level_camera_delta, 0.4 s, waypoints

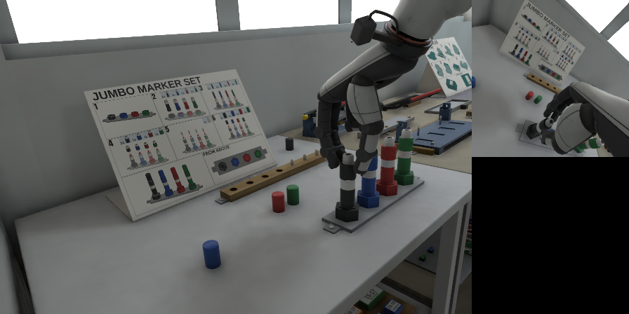R 176 198 518, 2 100 -1, -42 2 91, 29, tips 22 41 176, 34 91 178, 8 92 178, -14 57 93, -30 55 85. Base. Camera 1167, -3 32 95, 100 10 0

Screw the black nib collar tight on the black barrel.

R501499501501449502501t500500500i500500500m500501500r500500500l500500500 B500500500
